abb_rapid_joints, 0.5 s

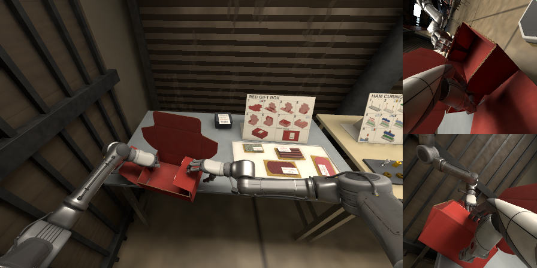R joints 51 39 -90 97 37 9 18, 553 62 87, 11 57 -81, 14 80 58, 81, tips 11 3 134, 25 99 135, 6 100 135, -11 100 131. L joints 17 36 -12 95 72 -69 -90, 630 304 48, 49 -5 -87, 10 100 0, 0, tips 18 -43 123, 20 -57 123, 7 -49 66, -11 -47 60. Torso joints 822. Base. Head 5 41. Camera 138 7 728, 75 6 -66, 8 -100 0
T_ROB_R: MoveAbsJ [51.5,39.2,-89.8,96.6,36.9,9.3,18.1], vmax, fine, tool0;
T_ROB_R: g_MoveTo 80.8;
T_ROB_R: Set_thumb [10.7,2.6,133.8];
T_ROB_R: Set_index [24.7,99.3,135.3];
T_ROB_R: Set_middle [6.2,100.0,135.0];
T_ROB_R: Set_ring [-11.3,99.9,131.2];
T_ROB_L: MoveAbsJ [16.6,36.4,-12.1,95.4,72.0,-69.4,-89.9], vmax, fine, tool0;
T_ROB_L: g_MoveTo 0.0;
T_ROB_L: Set_thumb [18.4,-42.9,122.6];
T_ROB_L: Set_index [19.5,-56.8,123.2];
T_ROB_L: Set_middle [7.0,-49.5,65.9];
T_ROB_L: Set_ring [-10.7,-46.7,60.3];
Set_torso [821.9];
Set_base [0.0,0.0,0.0];
Set_head [4.7,41.3];

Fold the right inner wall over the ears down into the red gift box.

T_ROB_R: MoveAbsJ [58.7,34.1,-91.3,99.2,38.6,-11.3,23.9], vmax, fine, tool0;
T_ROB_R: g_MoveTo 78.9;
T_ROB_R: Set_thumb [10.7,3.3,133.6];
T_ROB_R: Set_index [24.7,98.3,135.3];
T_ROB_R: Set_middle [6.7,98.2,136.2];
T_ROB_R: Set_ring [-11.3,99.3,131.2];
T_ROB_L: MoveAbsJ [16.8,36.3,-12.2,94.8,72.3,-69.5,-90.1], vmax, fine, tool0;
T_ROB_L: g_MoveTo 0.6;
T_ROB_L: Set_thumb [19.3,-55.8,117.5];
T_ROB_L: Set_index [21.3,-46.7,117.7];
T_ROB_L: Set_middle [7.0,-48.4,67.8];
T_ROB_L: Set_ring [-10.7,-46.2,60.2];
Set_base [0.2,0.1,0.0];
